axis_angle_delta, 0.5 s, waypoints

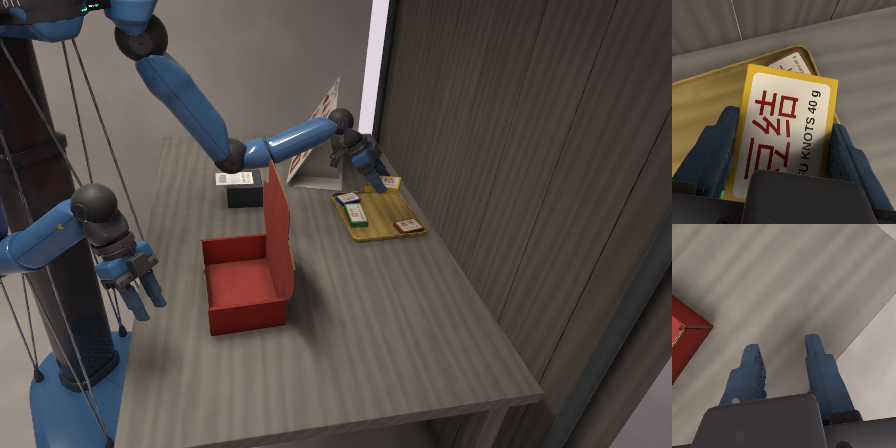R 400 -148 154, 43 0 -90, 1 -100 1, 34. L 574 603 147, 61 21 -77, 27 -96 -5, 68. Base. Camera 993 -622 843, -35 76 -56, 88 46 8

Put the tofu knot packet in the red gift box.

left position: 1.2 -16.3 12.6; rotation: 0.32 -0.40 -0.86 15.2; gripper: 6.6
base: 0.0 0.0 0.0
